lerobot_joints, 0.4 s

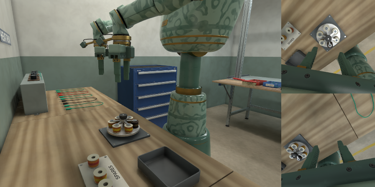R joints 47 26 -78 81 80 -90 88, 418 -138 235, 1 0 -100, -10 -100 0, 50. L joints 37 24 -73 94 73 -101 -121, 347 97 234, 0 0 -100, -60 -80 0, 56. Torso joints 642. Base. Camera 437 715 320, -25 -94 -23, -97 25 1
{"right_j1.pos": 47.4, "right_j2.pos": 25.9, "right_j3.pos": -78.3, "right_j4.pos": 80.7, "right_j5.pos": 79.9, "right_j6.pos": -90.4, "right_j7.pos": 87.6, "right_grip.pos": 45, "left_j1.pos": 36.9, "left_j2.pos": 24.4, "left_j3.pos": -73.3, "left_j4.pos": 93.7, "left_j5.pos": 73.5, "left_j6.pos": -101.4, "left_j7.pos": -121.4, "left_grip.pos": 51, "t1.pos": 641.7, "forward.pos": 0.0, "left.pos": 0.0, "turn_left.pos": 0.0}

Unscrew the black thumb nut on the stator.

{"right_j1.pos": 47.0, "right_j2.pos": 26.3, "right_j3.pos": -77.0, "right_j4.pos": 81.9, "right_j5.pos": 79.7, "right_j6.pos": -91.7, "right_j7.pos": 88.2, "right_grip.pos": 45, "left_j1.pos": 38.8, "left_j2.pos": 25.3, "left_j3.pos": -75.3, "left_j4.pos": 95.0, "left_j5.pos": 74.6, "left_j6.pos": -100.8, "left_j7.pos": -120.0, "left_grip.pos": 51, "t1.pos": 599.5, "forward.pos": 0.0, "left.pos": 0.0, "turn_left.pos": 0.0}
